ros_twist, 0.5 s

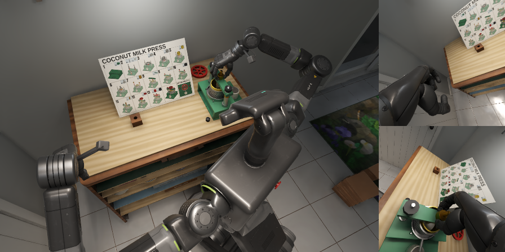R 377 -334 206, 0 0 -100, 66 75 0, 21, tips 15 29 124, 24 63 125, 7 67 126, -10 40 63, -21 39 57. L 372 368 321, -1 0 -100, -98 18 1, 21, tips 17 -22 107, 17 -72 108, 6 -43 74, -10 -40 66, -22 -39 60. Base. Camera -56 354 977, 37 -41 -83, -73 -69 1

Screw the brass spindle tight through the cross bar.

right_twist: {linear: {x: 0.002, y: 0.002, z: -0.001}, angular: {x: 0.01, y: 0.01, z: -1.86}}
right_gripper: {position: 0.006}
right_thumb: {thumb_x: 0.000, thumb_y: 0.000, thumb_z: 0.000}
right_index: {index_x: 0.000, index_y: 0.000, index_z: 0.000}
right_middle: {middle_x: 0.000, middle_y: 0.000, middle_z: 0.000}
right_ring: {ring_x: 0.000, ring_y: 0.001, ring_z: -0.009}
right_little: {little_x: -0.001, little_y: 0.002, little_z: -0.007}
left_twist: {linear: {x: 0.002, y: 0.000, z: -0.001}, angular: {x: 0.00, y: 0.00, z: 0.00}}
left_gripper: {position: 0.021}
left_thumb: {thumb_x: 0.000, thumb_y: 0.000, thumb_z: 0.000}
left_index: {index_x: 0.000, index_y: 0.000, index_z: 0.000}
left_middle: {middle_x: 0.000, middle_y: 0.000, middle_z: 0.000}
left_ring: {ring_x: 0.000, ring_y: 0.000, ring_z: 0.000}
left_little: {little_x: 0.000, little_y: 0.000, little_z: 0.000}
cmd_vel: {linear: {x: 0.000, y: 0.000}, angular: {z: 0.000}}
